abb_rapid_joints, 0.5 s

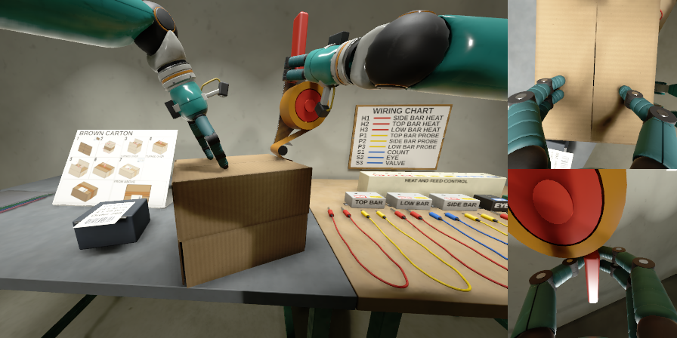R joints 51 73 -37 129 -13 -66 -3, 578 -285 398, 98 -7 17, 7 100 1, 16, tips 0 -17 144, 12 16 145, -12 15 146. L joints 99 21 -63 53 96 -77 52, 578 -92 217, 6 -40 -91, -100 -3 -5, 80, tips 0 48 145, 12 -47 147, -12 -51 146. Torso joints 476. Base. Head -21 14. Camera 194 -32 281, 91 -34 -24, -35 -94 0
T_ROB_R: MoveAbsJ [50.6,73.4,-37.0,128.6,-13.5,-65.6,-3.3], vmax, fine, tool0;
T_ROB_R: g_MoveTo 15.9;
T_ROB_R: Set_thumb [0.0,-17.4,144.3];
T_ROB_R: Set_index [11.5,16.1,144.9];
T_ROB_R: Set_middle [-11.5,15.3,146.0];
T_ROB_L: MoveAbsJ [98.6,21.0,-62.6,52.6,95.7,-77.3,51.7], vmax, fine, tool0;
T_ROB_L: g_MoveTo 80.1;
T_ROB_L: Set_thumb [0.0,48.3,145.1];
T_ROB_L: Set_index [11.5,-47.0,146.8];
T_ROB_L: Set_middle [-11.5,-50.8,146.0];
Set_torso [476.2];
Set_base [0.0,0.0,0.0];
Set_head [-20.5,13.7];

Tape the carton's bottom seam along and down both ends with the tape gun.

T_ROB_R: MoveAbsJ [44.2,77.7,-34.4,127.1,-20.2,-53.5,3.3], vmax, fine, tool0;
T_ROB_R: g_MoveTo 1.5;
T_ROB_R: Set_thumb [0.0,5.0,133.3];
T_ROB_R: Set_index [11.5,-0.4,137.5];
T_ROB_R: Set_middle [-11.5,-2.9,138.5];
T_ROB_L: MoveAbsJ [97.8,20.8,-63.3,53.1,94.9,-76.4,51.9], vmax, fine, tool0;
T_ROB_L: g_MoveTo 78.0;
T_ROB_L: Set_thumb [0.0,48.0,145.9];
T_ROB_L: Set_index [11.5,-46.9,146.8];
T_ROB_L: Set_middle [-11.5,-46.2,147.1];
Set_torso [475.3];
Set_base [0.2,0.0,0.0];
